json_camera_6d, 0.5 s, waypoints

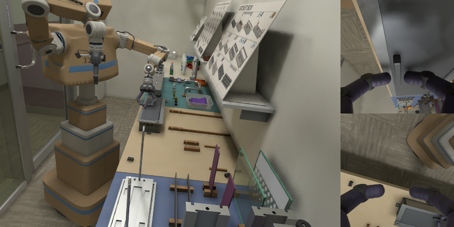R -344 -142 1076, -12 91 40, -25 -41 88, 33, tips 0 -25 130, 0 24 131. L -150 -42 1414, -8 98 -19, 100 8 2, 17, tips 0 17 130, 0 -16 130. Base. Camera 627, 12 -91 -40
{"right": {"position": [-0.344, -0.142, 1.076], "rotation": [-0.962, -0.007, -0.274, -0.247, -0.414, 0.876], "gripper": 0.033, "thumb": [0.000, -0.025, 0.130], "index": [0.000, 0.024, 0.131]}, "left": {"position": [-0.150, -0.042, 1.414], "rotation": [-0.037, 0.190, 0.981, 0.996, 0.085, 0.021], "gripper": 0.017, "thumb": [0.000, 0.017, 0.130], "index": [0.000, -0.016, 0.130]}, "base": [0.000, 0.000, 0.000]}

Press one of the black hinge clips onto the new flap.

{"right": {"position": [-0.344, -0.142, 1.076], "rotation": [-0.962, -0.007, -0.274, -0.247, -0.413, 0.877], "gripper": 0.033, "thumb": [0.000, -0.025, 0.131], "index": [0.000, 0.024, 0.131]}, "left": {"position": [-0.147, -0.067, 1.408], "rotation": [-0.037, 0.190, 0.981, 0.996, 0.085, 0.021], "gripper": 0.016, "thumb": [0.000, 0.017, 0.130], "index": [0.000, -0.016, 0.130]}, "base": [0.000, 0.000, 0.000]}
